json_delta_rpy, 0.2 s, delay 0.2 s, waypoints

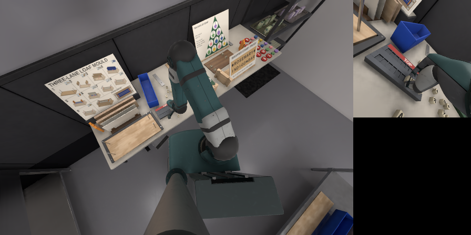R 420 193 38, 3 -2 -100, 88 48 2, 4, tips 15 34 123, 16 60 125, 7 45 63. Base. Head -3 68. Camera -4 170 892, 37 -2 -93, -5 -100 0

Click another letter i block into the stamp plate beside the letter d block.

{"arm": {"position": {"x": 0.0, "y": 0.1, "z": 0.4}, "rotation": {"roll": 0.0, "pitch": 0.3, "yaw": 0.1}, "grip": 0.05, "thumb": {"thumb_x": 0.1, "thumb_y": -2.2, "thumb_z": 0.1}, "index": {"index_x": 0.0, "index_y": 2.1, "index_z": 0.1}, "middle": {"middle_x": 0.0, "middle_y": 0.0, "middle_z": -0.1}}}
